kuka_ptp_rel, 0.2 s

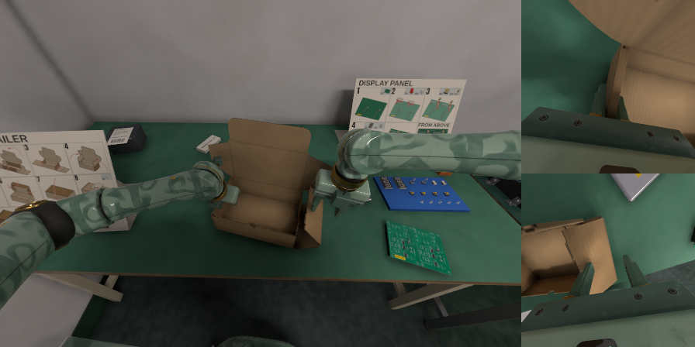R joints 102 37 -109 110 112 -81 104, 448 -135 913, 1 9 -100, -15 -99 -9, 53. L joints 59 39 -73 106 65 -89 83, 515 158 823, 41 -6 -91, -15 -99 0, 9. Torso joints 313. Base. Camera 153 9 1349, 68 7 -73, 11 -99 0

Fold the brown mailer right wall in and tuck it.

R: PTP_REL {A1 -3.25, A2 2.58, A3 3.27, A4 1.08, A5 -3.28, A6 6.35, A7 -3.65}
R: GRIP(83.8)
L: PTP_REL {A1 -0.02, A2 0.07, A3 0.02, A4 0.00, A5 -0.01, A6 0.10, A7 -0.08}
L: GRIP(7.2)
